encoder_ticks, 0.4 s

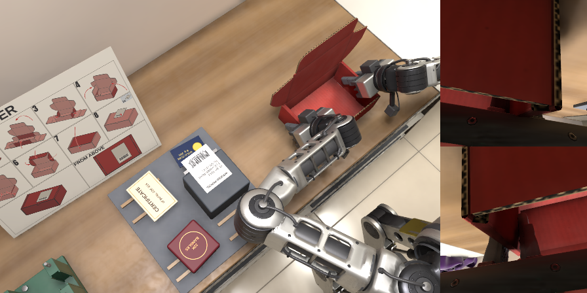R joints 69 40 -76 118 40 -84 72, 496 -118 43, 63 4 -78, -5 100 1, 13. L joints 90 31 -102 116 47 -81 95, 483 89 26, 60 4 -80, -6 100 0, 9. Torso joints 378. Camera 201 541 1059, 31 -23 -92, -59 -81 1
2838,2505,1181,3396,2501,1087,2867,13,3074,2405,886,3367,2584,1131,3130,9,378

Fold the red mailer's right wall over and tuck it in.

2839,2500,1176,3388,2501,1081,2862,5,3065,2403,876,3367,2560,1135,3143,0,378
